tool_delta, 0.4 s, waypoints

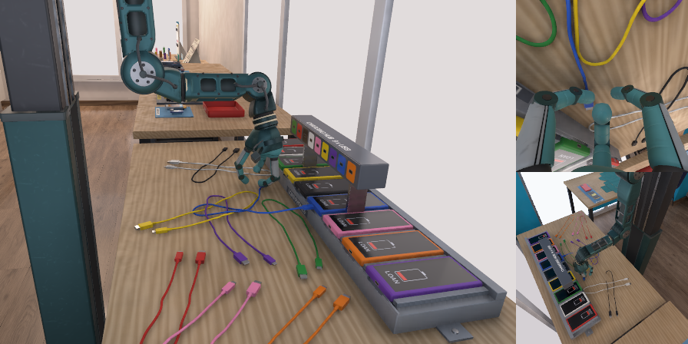R 9 394 966, -18 96 22, -69 -28 66, 28, tips 0 -21 142, 21 12 151, 19 -11 99. Base. Camera 412, 2 36 93, 100 -4 0

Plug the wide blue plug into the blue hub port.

R498500494500500501499t500501500i500500500m500500500 B500500500
